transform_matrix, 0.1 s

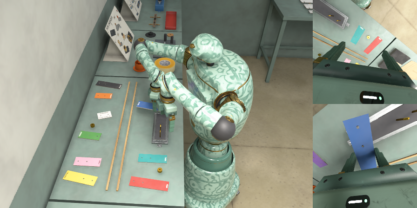R 336 -131 97, -1 0 -100, 54 84 0, 54. L 393 215 302, 0 0 -100, 0 100 0, 110. Base. Camera 747 1191 1251, -23 -74 -64, -96 29 1
right matrix: -0.842 0.540 -0.006 0.336 0.540 0.842 0.002 -0.131 0.007 -0.001 -1.000 0.097; gripper: 0.054
left matrix: -1.000 -0.001 0.000 0.393 -0.001 1.000 0.000 0.215 0.000 0.000 -1.000 0.302; gripper: 0.110
base: 0.000 0.000 0.000

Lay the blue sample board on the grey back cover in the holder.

right matrix: -0.633 0.774 -0.003 0.347 0.774 0.633 0.008 -0.114 0.008 0.003 -1.000 0.097; gripper: 0.044
left matrix: -1.000 -0.001 0.000 0.393 -0.001 1.000 -0.001 0.214 0.000 -0.001 -1.000 0.303
base: 0.000 0.000 0.001
